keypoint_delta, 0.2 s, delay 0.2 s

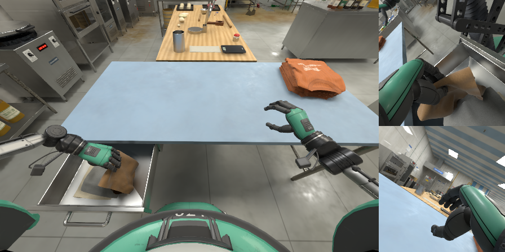R 312 371 329, -32 62 72, -18 -78 59, 49, tips 15 15 124, 21 79 126, 4 79 126, -12 80 122, -28 82 109. L -326 531 182, 8 100 -4, -98 9 17, 0, tips 17 -44 122, 22 -59 125, 4 -59 125, -13 -54 121, -28 -56 109. Base. Head 0 48. Camera 1334, 0 79 61, 100 0 0

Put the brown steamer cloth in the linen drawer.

R500500500499497503501504498t500500500i500500500m500500500r500499500l501499500 L474512501509499498500499500t500490496i499509497m499503499r500501500l500500500 B500500500
